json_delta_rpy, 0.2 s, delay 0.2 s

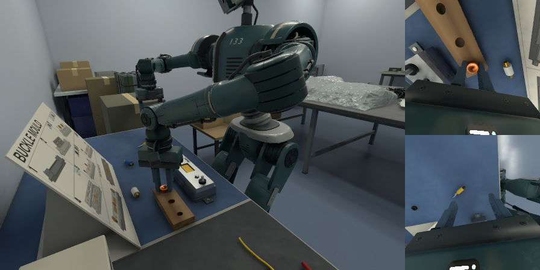R 328 -269 934, 0 0 -100, -100 1 0, 70. L 435 144 835, 0 0 -100, 77 -64 0, 24. Base. Camera 590 645 1188, -46 -81 -36, -86 50 -3

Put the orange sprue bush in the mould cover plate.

{"left": {"position": {"x": 0.1, "y": -0.3, "z": 10.4}, "grip": 0.00}}
